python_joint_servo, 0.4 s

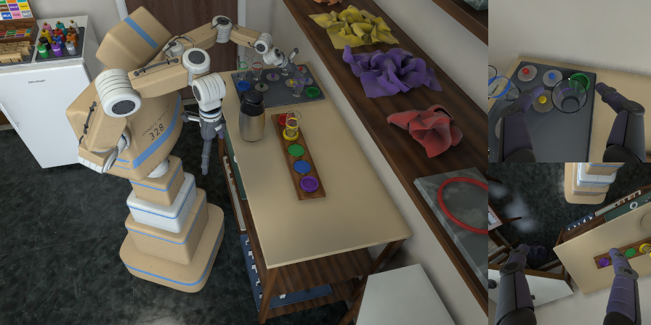R joints 157 1 -135 75 -84 73 48, 368 -180 432, 0 0 -100, 0 100 0, 126, tips 0 -74 146, 0 74 147. L joints 89 73 -100 77 -38 -34 -144, 513 697 156, 56 55 -62, 70 -72 0, 84, tips 0 50 146, 0 -50 147. Torso joints 497. Base. Camera 636 -809 1205, -17 61 -77, 96 28 2
right.servo_j([2.746, 0.019, -2.359, 1.310, -1.467, 1.267, 0.841])
right.gripper.move(0.126)
right.move_thumb(0.000, -0.074, 0.146)
right.move_index(0.000, 0.074, 0.147)
left.servo_j([1.545, 1.271, -1.745, 1.335, -0.664, -0.599, -2.513])
left.gripper.move(0.084)
left.move_thumb(0.000, 0.050, 0.146)
left.move_index(0.000, -0.050, 0.147)
torso.move(0.497)
base.move(0.000, 0.000, 0.000)

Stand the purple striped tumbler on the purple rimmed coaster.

right.servo_j([2.747, 0.018, -2.361, 1.308, -1.467, 1.268, 0.840])
left.servo_j([1.536, 1.271, -1.750, 1.332, -0.644, -0.601, -2.519])
left.move_thumb(0.000, 0.051, 0.146)
base.move(0.000, 0.000, -0.001)
